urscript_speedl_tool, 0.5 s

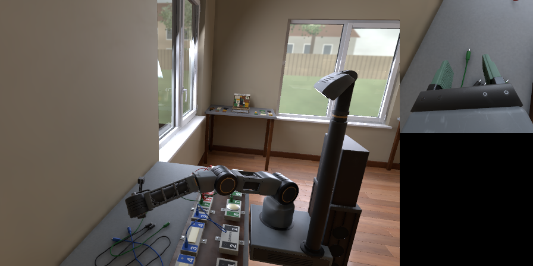R -225 609 901, -10 56 82, 97 -14 22, 61. Base. Camera 677, 1 29 96, 100 -4 0

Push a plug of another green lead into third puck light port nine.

speedl(in_tool([0.012, -0.001, 0.031, -0.13, 0.17, 0.33]), a=5)
rq_move(88)
set_base([0.000, 0.000, 0.000])
